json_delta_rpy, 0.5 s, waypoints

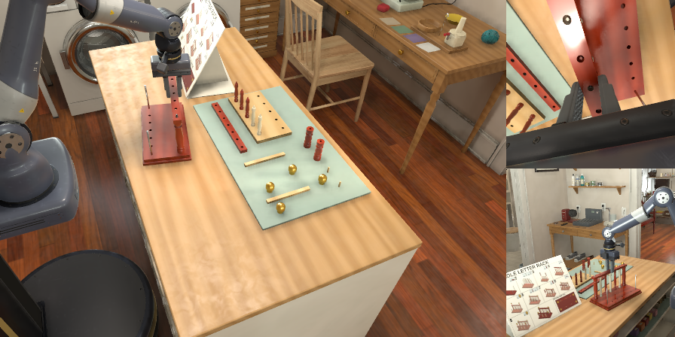R 512 170 163, -1 0 -100, -98 20 1, 24. Base. Camera 288 -871 891, 31 63 -71, 91 -40 4

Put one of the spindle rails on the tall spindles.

{"arm": {"position": {"x": 0.0, "y": 0.1, "z": 0.4}, "rotation": {"roll": -0.9, "pitch": -0.2, "yaw": 0.0}, "grip": 0.35}, "base": {"forward": 0.1, "left": 0.5, "turn_left": 0.0}}
